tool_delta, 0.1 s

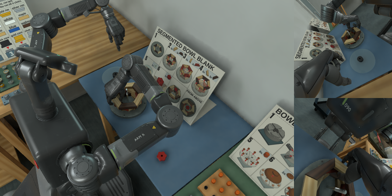R -154 860 650, -5 99 10, -82 2 -57, 20, tips 14 23 124, 15 71 125, 7 44 74, -10 40 65, -22 39 59. L -175 768 957, -1 100 1, -59 -1 81, 46, tips 15 -8 126, 18 -89 127, 5 -49 99, -10 -40 66, -21 -39 59. Base. Camera 931, -1 79 61, 100 1 0

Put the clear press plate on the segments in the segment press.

R500500500500500500499t500500500i500500500m500500500r500500501l500500500 L500500500500500500550t500520497i505483497m501448527r500500500l500500499 B500500500
